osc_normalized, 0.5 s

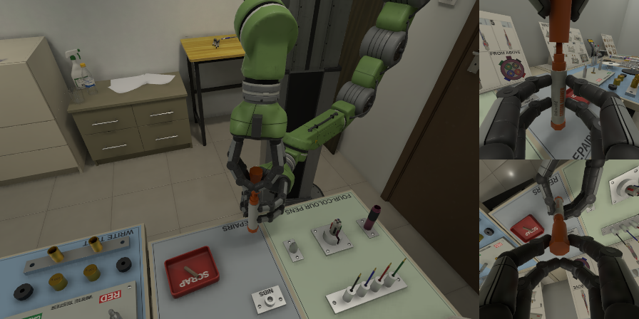R 553 -316 209, 27 -8 -96, 27 96 0, 17, tips 19 -15 147, 18 17 147, -18 6 143, -18 -5 143. L 530 -308 100, 81 -59 0, -59 -81 0, 14, tips 19 14 146, 18 -16 146, -18 -16 146, -18 15 146. Base. Camera 903 -391 564, -76 10 -65, 14 99 0

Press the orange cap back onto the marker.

[0.010, -0.013, -0.152, 0.000, 0.000, 0.000, 0.97, 0.000, 0.000, 0.000, 0.000, 0.000, 0.000, 0.000, 0.000, 0.000, 0.000, 0.000, 0.000, 0.000, 0.000, 0.000, 0.000, 0.000, 0.000, 0.99, 0.000, 0.000, 0.000, 0.000, 0.000, 0.000, 0.000, 0.000, 0.000, 0.000, 0.000, 0.000, 0.000, 0.000, 0.000]
